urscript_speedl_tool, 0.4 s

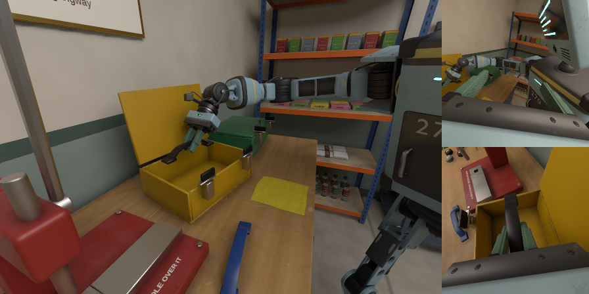R -107 239 581, -43 71 -56, -79 1 62, 24. L 336 -84 241, 8 7 99, 100 5 -8, 110. Camera 390, -1 38 92, 100 2 0

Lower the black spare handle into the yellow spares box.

speedl(in_tool([-0.020, 0.035, 0.006, -0.04, 0.00, 0.01]), a=5) # right
rq_move(255) # right
speedl(in_tool([0.000, 0.000, 0.000, 0.00, 0.00, 0.00]), a=5) # left
rq_move(0) # left
